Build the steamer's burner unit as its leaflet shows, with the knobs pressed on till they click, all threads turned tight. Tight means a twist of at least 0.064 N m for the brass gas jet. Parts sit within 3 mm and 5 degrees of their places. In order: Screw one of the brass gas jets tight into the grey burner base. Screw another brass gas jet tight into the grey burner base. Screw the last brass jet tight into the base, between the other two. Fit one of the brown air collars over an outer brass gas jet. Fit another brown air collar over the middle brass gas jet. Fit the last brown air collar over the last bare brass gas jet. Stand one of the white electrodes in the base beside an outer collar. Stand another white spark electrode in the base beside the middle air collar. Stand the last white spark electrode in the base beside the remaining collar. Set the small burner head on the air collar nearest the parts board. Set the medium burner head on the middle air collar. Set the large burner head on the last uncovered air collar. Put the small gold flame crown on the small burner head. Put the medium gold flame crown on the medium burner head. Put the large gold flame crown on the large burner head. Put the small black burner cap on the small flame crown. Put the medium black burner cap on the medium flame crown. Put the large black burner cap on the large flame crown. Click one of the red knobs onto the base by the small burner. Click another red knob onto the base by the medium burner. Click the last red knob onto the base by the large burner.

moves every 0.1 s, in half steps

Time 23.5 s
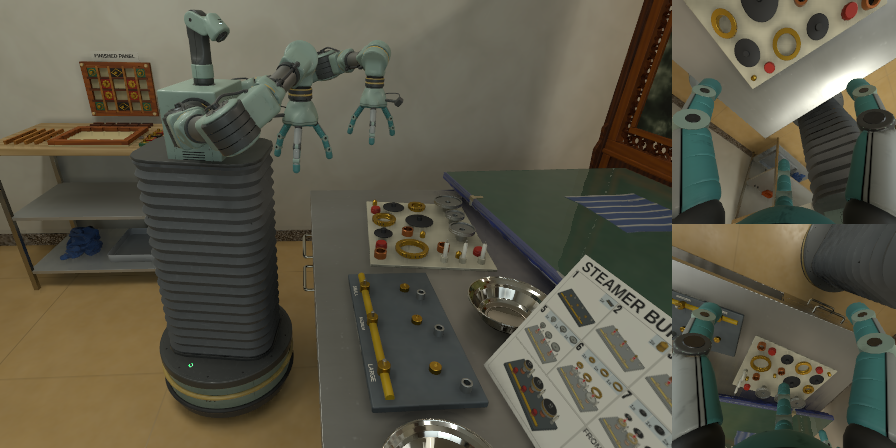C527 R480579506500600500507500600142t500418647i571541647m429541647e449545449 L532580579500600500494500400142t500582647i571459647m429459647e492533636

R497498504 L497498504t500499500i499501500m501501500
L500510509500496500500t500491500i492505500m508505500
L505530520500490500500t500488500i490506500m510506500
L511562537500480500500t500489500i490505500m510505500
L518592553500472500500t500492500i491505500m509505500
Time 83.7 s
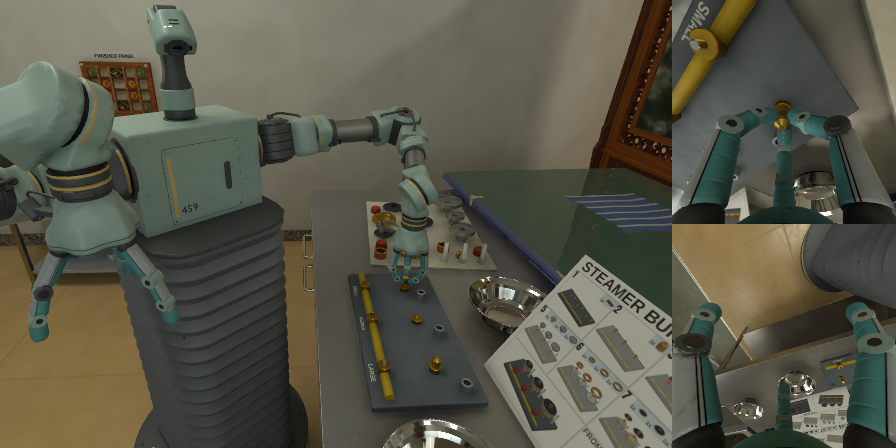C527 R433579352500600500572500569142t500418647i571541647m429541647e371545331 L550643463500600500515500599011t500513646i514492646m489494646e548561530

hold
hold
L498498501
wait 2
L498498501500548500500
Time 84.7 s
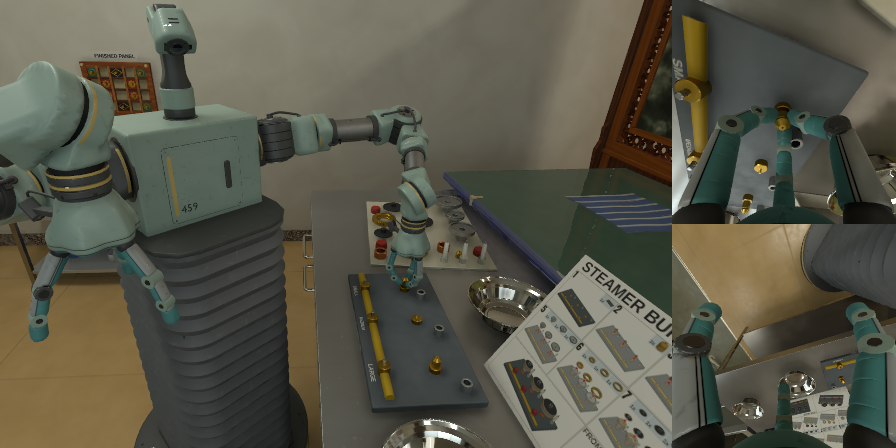C527 R433579352500600500572500569142t500418647i571541647m429541647e371545331 L550645463500600499559500580011t500513646i514492646m489494646e548561529

L497498499502662499500t500488494i484510491m516508491
L497498499502664499500t500487493i482511489m518509489
L497498499500664500500e503502492
L496498502500662500500
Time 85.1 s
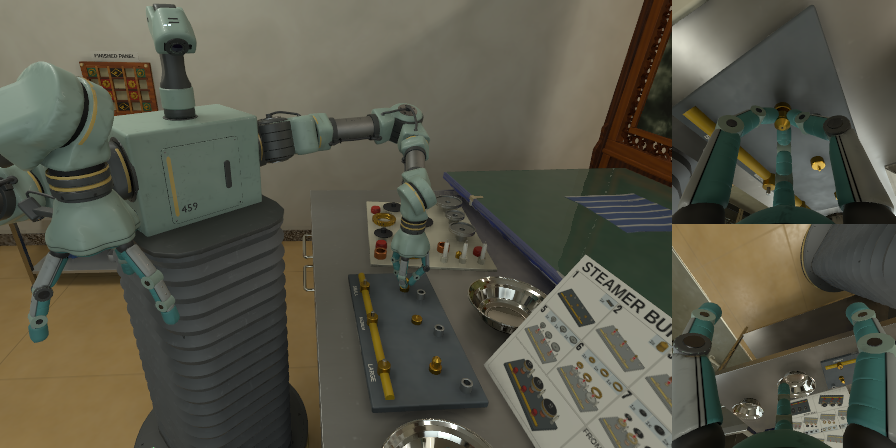C527 R433579352500600500572500569142t500418647i571541647m429541647e371545331 L549645463500600500600500496011t500512646i514492646m489494646e548559528

L496498502500662500500
L496498502499662498500e501504497
L496498502499664498500
L499498503499664498500
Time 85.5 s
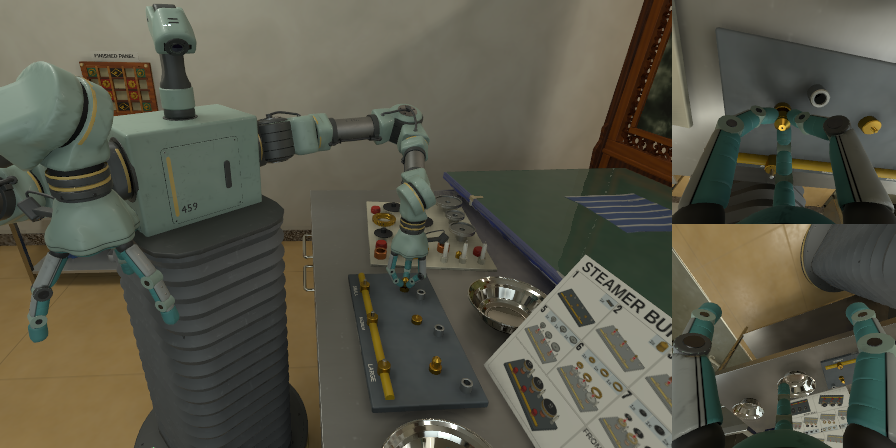C527 R432579352500600500572500569142t500418647i571541647m429541647e371545331 L549645463500600500570500428011t500512645i514492646m489494646e548560528

L499496503500664500500
L499496503500662500500
L499496503500662500500
L501498502500662500500e501504502
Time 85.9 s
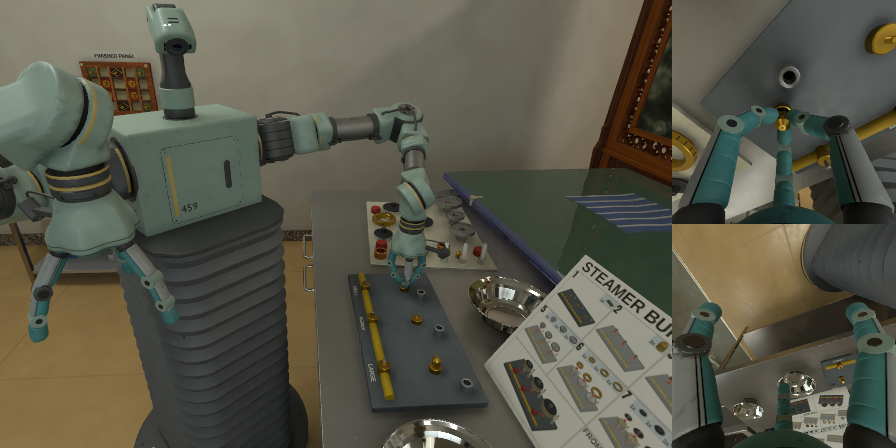C527 R432579352500600500572500569142t500418647i571541647m429541647e371545331 L549645463500600500479500402011t500512646i514492646m489494646e548559528

L501496502499664498500
L501496502499664498500
L501496502499664498500
L501496502500662500500e502496495
